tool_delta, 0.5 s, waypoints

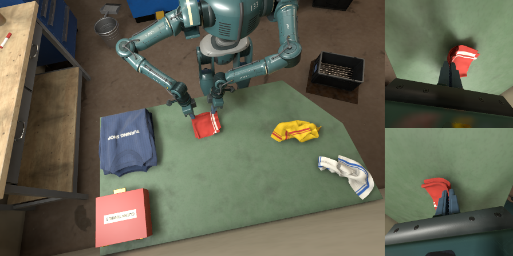R -76 964 472, 22 96 -19, -17 23 96, 4. L 37 963 499, -15 96 -25, 17 -23 -96, 3. Base. Camera 1843, -7 92 38, 100 8 0

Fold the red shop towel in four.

R506563526504501500503 L508438526497500501497 B500500500
